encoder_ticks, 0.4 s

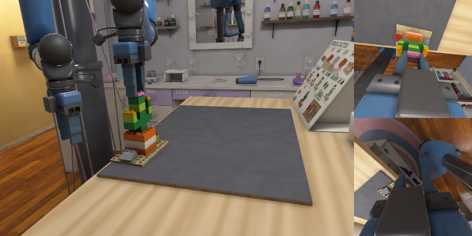R joints 18 -20 120 -1 -99 74, 290 -299 75, 0 0 -100, -100 4 0, 43. L joints -48 24 88 1 -112 67, 403 -159 184, 0 0 -100, 33 -94 0, 31. Torso joints 832. Base. Camera 957 -609 321, -65 70 -29, 74 67 -5
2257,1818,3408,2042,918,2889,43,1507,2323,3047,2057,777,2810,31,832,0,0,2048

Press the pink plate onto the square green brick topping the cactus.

2258,1821,3405,2042,917,2888,43,1509,2320,3030,2058,796,2809,0,832,0,0,2048
